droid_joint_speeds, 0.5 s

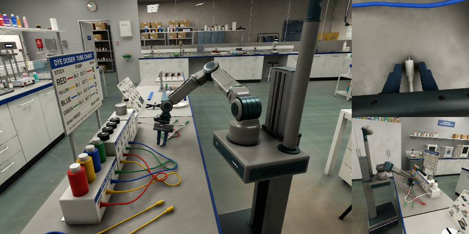R joints 91 68 62 112 -55 41 -55, 438 -265 17, 23 31 -92, 79 -61 0, 31. Torso joints 553. Base. Camera 582 835 599, -20 -91 -35, -97 22 -3

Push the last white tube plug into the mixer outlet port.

[0.00, 0.00, 0.00, 0.00, 0.00, 0.00, 0.00, 1.00, 0.000, 0.000, 0.000, 0.000]
